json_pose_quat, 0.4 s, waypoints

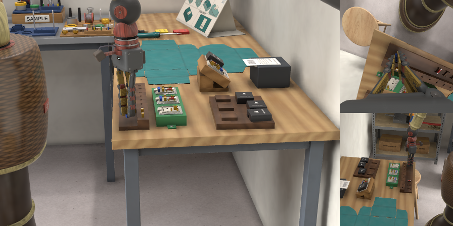R 454 -100 48, 1 0 -100, -51 86 0, 7. Base. Camera 569 -1565 603, 0 93 -36, 100 0 -1
{"arm": {"position": [0.454, -0.100, 0.048], "rotation": [0.003, -0.264, 0.965, 0.000], "gripper": 0.007}, "base": [0.000, 0.000, 0.000]}

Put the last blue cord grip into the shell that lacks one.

{"arm": {"position": [0.469, -0.096, 0.078], "rotation": [0.000, -0.063, 0.998, 0.001], "gripper": 0.000}}
